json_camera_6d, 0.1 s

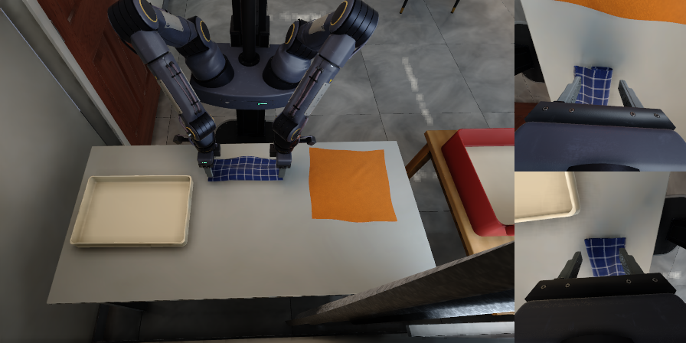R -169 -26 1059, -1 49 87, 1 -87 49, 70. L 86 -23 1061, -1 49 87, 0 87 -49, 70. Base. Camera 986, 1 -48 -88
{"right": {"position": [-0.169, -0.026, 1.059], "rotation": [-1.000, -0.009, -0.005, 0.006, -0.874, 0.486], "gripper": 0.070}, "left": {"position": [0.086, -0.023, 1.061], "rotation": [1.000, 0.009, 0.008, -0.004, 0.873, -0.487], "gripper": 0.070}, "base": [0.000, 0.000, 0.000]}

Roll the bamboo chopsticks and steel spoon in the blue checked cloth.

{"right": {"position": [-0.169, -0.023, 1.056], "rotation": [-1.000, -0.009, -0.006, 0.005, -0.875, 0.484], "gripper": 0.070}, "left": {"position": [0.086, -0.020, 1.057], "rotation": [1.000, 0.009, 0.008, -0.004, 0.874, -0.486], "gripper": 0.070}, "base": [0.000, 0.000, 0.000]}
